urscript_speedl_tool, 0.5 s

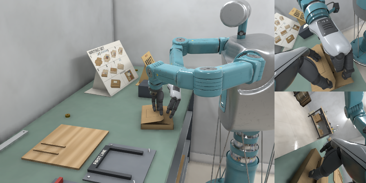R 148 530 1127, -34 92 -20, 4 -19 -98, 50, tips 15 2 124, 15 91 126, 6 44 74. L 98 516 1131, 10 97 -21, 13 -22 -97, 82, tips 15 2 124, 22 -95 125, 4 -95 125. Base. Camera 583, 0 35 94, 100 1 0

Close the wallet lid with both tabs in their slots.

speedl(in_tool([0.002, 0.000, -0.003, 0.00, 0.00, 0.00]), a=5) # right
rq_move(122) # right
set_thumb([0.002, 0.002, 0.000]) # right
set_index([0.000, 0.000, 0.000]) # right
set_middle([0.000, 0.000, 0.000]) # right
speedl(in_tool([-0.002, 0.001, -0.003, 0.00, 0.00, 0.00]), a=5) # left
rq_move(37) # left
set_thumb([0.000, 0.000, 0.000]) # left
set_index([-0.001, 0.002, -0.002]) # left
set_middle([0.000, 0.000, 0.000]) # left
set_base([0.000, 0.000, 0.000])
